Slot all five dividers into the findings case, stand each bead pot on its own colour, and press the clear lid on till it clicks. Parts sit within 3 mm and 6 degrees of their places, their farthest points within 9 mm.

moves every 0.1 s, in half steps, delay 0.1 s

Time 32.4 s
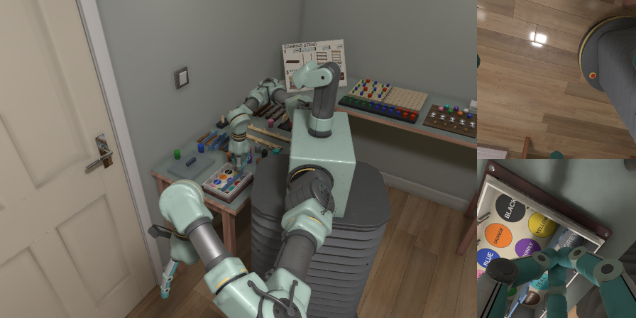C537 R499732537500600500583500444000t500493647i506504648m494504648e534670598 L473681370500600500481500598142t500582647i571459647m429459647e516646320

R454498429e399512453
R443498412
R446504419
R462510439
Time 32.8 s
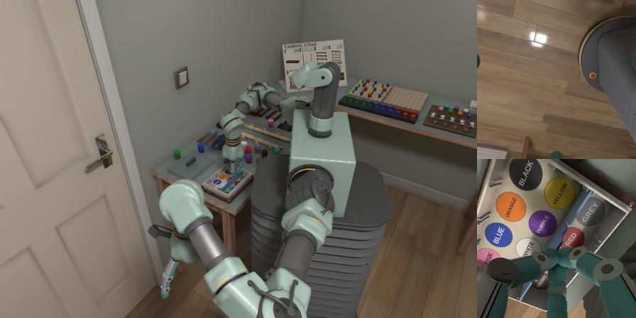C537 R490732525500600500583500444000t500493647i506504648m494504648e517673590 L473681370500600500481500598142t500582647i571459647m429459647e516646320

R480512465i494497496
R493514486
R499512497m505497497
R502512501t500506496i491495495m508495495
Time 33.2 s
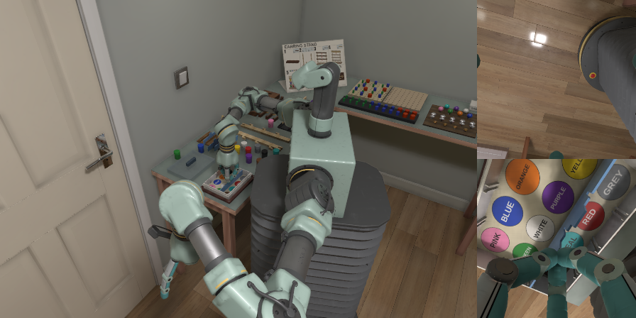C537 R487734520500600500583500444000t500494647i507504647m494504647e512674586 L473681370500600500481500598142t500582647i571459647m429459647e516646320

R502512501t500506497
Rt500506497
hold
Rt500506498i490494495m508495496
Rt500507497i489493494m509493495
Rt500508497i488492493m510493494
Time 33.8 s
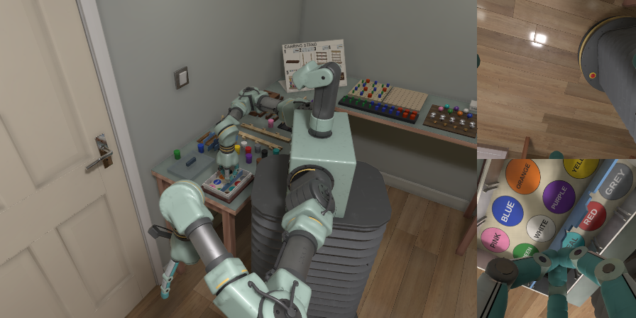C537 R487734520500600500583500444000t500495646i507505647m495505647e512675586 L473681370500600501481500598142t500582647i571459647m429459647e516646320

R503498502t500507497i489493494m509493494
R503478507t500500499i496497497m502497497
R498466532498498499500t500492500i503501498m495502499
R492464574500498500500t500490500i506503499m493503500
R487474614500498500500m494503500
